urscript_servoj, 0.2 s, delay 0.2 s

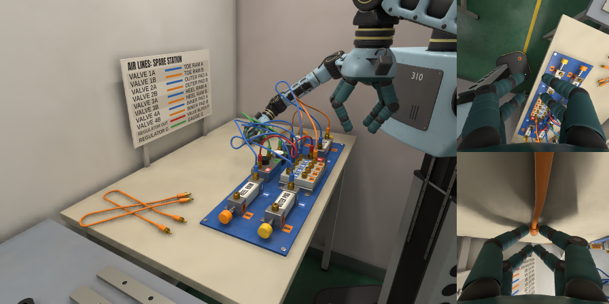R joints 92 94 -131 82 -7 32 -13, 453 -520 27, 70 35 -62, -45 89 0, 13, tips 18 -13 131, 19 17 130, -19 8 132, -19 -6 132. L joints 120 59 -86 121 -60 107 51, 346 201 330, 0 0 -100, 96 -28 0, 26, tips 18 21 131, 19 -21 131, -19 -21 131, -19 21 131. Torso joints 737. Base. Camera 627 688 495, -6 -91 -40, -100 8 -2
servoj([1.6105, 1.6493, -2.2802, 1.4292, -0.1198, 0.5654, -0.2279]) # right
rq_move(225) # right
set_thumb([0.018, -0.013, 0.131]) # right
set_index([0.019, 0.017, 0.130]) # right
set_middle([-0.019, 0.008, 0.132]) # right
set_ring([-0.019, -0.006, 0.132]) # right
servoj([2.0957, 1.0262, -1.4977, 2.1155, -1.0503, 1.8622, 0.8973]) # left
rq_move(197) # left
set_thumb([0.018, 0.021, 0.131]) # left
set_index([0.019, -0.021, 0.131]) # left
set_middle([-0.019, -0.021, 0.131]) # left
set_ring([-0.019, 0.021, 0.131]) # left
set_torso([0.737])
set_base([0.000, 0.000, 0.0000])

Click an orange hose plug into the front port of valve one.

servoj([1.4868, 1.6763, -1.7721, 1.4811, -0.8502, 0.9015, 0.3701]) # right
rq_move(255) # right
set_thumb([0.018, 0.006, 0.119]) # right
set_index([0.019, -0.010, 0.113]) # right
set_middle([-0.019, -0.016, 0.110]) # right
set_ring([-0.019, 0.018, 0.110]) # right
servoj([2.0958, 1.0289, -1.4974, 2.1184, -1.0502, 1.8617, 0.8975]) # left
set_index([0.019, -0.022, 0.131]) # left
set_middle([-0.019, -0.020, 0.131]) # left
set_base([0.000, 0.000, 0.0002])
